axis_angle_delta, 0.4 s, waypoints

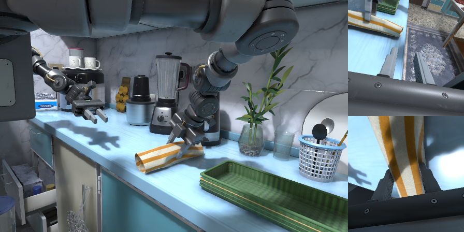R 552 -137 46, 3 51 -86, -5 -86 -51, 46. L 418 111 124, -6 -95 -31, -100 6 1, 31. Camera 9 -601 297, 74 65 -19, 66 -75 5

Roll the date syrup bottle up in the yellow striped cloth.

right position: 0.0 -0.1 -0.2; rotation: 1.00 -0.06 -0.01 24.5; gripper: 3.3
left position: 0.0 0.1 0.0; rotation: 0.58 0.01 -0.82 0.1
